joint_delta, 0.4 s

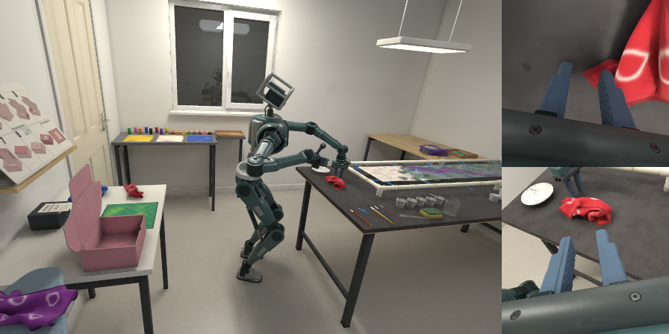R joints 126 111 -125 136 -60 40 -43, 362 -246 1018, 53 75 -40, 82 -58 1, 24. L joints 88 19 -111 63 100 -67 -36, 570 115 801, 1 -6 -100, -98 -19 0, 29. Torso joints 353. Base. Camera 26 -1691 1497, -5 93 -35, 99 8 6

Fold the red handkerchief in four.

R500498497499500498498500 L488494491490499515498500
